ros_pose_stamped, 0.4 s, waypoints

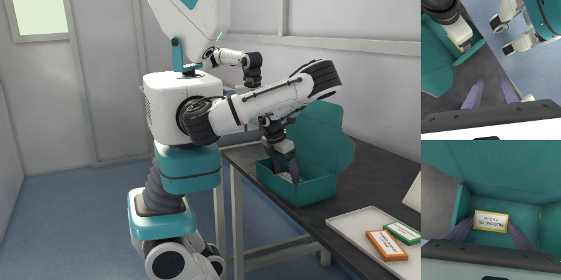R 397 -35 20, 30 5 -95, 17 -99 0, 94. L 340 148 164, 0 0 -100, -94 35 0, 44. Base. Camera -151 -1085 575, 24 92 -32, 96 -27 -5
right_pose: {position: {x: 0.3970, y: -0.0351, z: 0.0195}, orientation: {x: -0.984, y: -0.083, z: -0.155, w: 0.012}}
right_gripper: {position: 0.0939}
left_pose: {position: {x: 0.3402, y: 0.1477, z: 0.1644}, orientation: {x: 0.571, y: -0.821, z: 0.000, w: 0.001}}
left_gripper: {position: 0.0440}
base: {forward: 0.0000, left: 0.0000, turn_left: 0.000}

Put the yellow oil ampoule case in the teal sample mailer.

right_pose: {position: {x: 0.3970, y: -0.0352, z: 0.0196}, orientation: {x: -0.984, y: -0.086, z: -0.156, w: 0.014}}
right_gripper: {position: 0.1049}
left_pose: {position: {x: 0.3403, y: 0.1475, z: 0.1640}, orientation: {x: 0.571, y: -0.821, z: 0.000, w: 0.001}}
